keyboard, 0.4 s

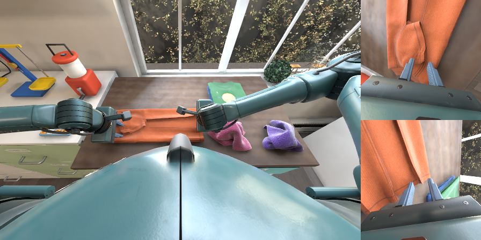R 82 417 326, -2 77 64, 0 -64 77, 36. L -241 413 245, 0 93 36, 2 36 -93, 34. Base. Head 0 54. Camera 1237, 0 81 58, 100 0 0

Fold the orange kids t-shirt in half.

R> r13 s18 k7 L> d1 r11 s10 k8 z5
